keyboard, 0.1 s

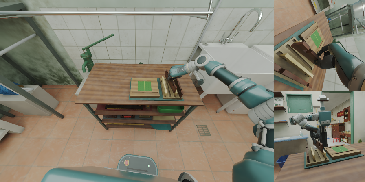R 252 469 494, -2 89 45, -100 0 -4, 0, tips 21 38 125, 24 60 124, 5 34 76, -9 33 68, -19 34 61. Base. Camera 595, 0 78 62, 100 0 0

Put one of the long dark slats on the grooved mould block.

> a5 r3 w2 e3
